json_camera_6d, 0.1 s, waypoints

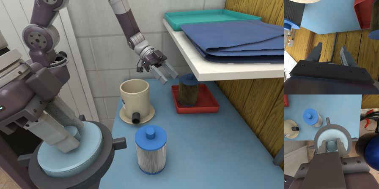R -126 70 276, 43 72 54, 14 53 -83, 35. L 110 -68 627, 61 75 -24, 72 -40 57, 61. Base. Camera 1333, -6 -83 -55
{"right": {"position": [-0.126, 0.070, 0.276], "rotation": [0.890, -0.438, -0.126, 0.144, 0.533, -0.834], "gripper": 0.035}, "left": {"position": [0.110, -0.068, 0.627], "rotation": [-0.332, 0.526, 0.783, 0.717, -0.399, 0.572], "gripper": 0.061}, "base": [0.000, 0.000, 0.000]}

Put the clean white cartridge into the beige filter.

{"right": {"position": [-0.126, 0.069, 0.276], "rotation": [0.890, -0.439, -0.127, 0.145, 0.534, -0.833], "gripper": 0.025}, "left": {"position": [0.076, -0.028, 0.568], "rotation": [-0.259, 0.445, 0.857, 0.856, -0.306, 0.418], "gripper": 0.061}, "base": [0.000, -0.001, 0.000]}
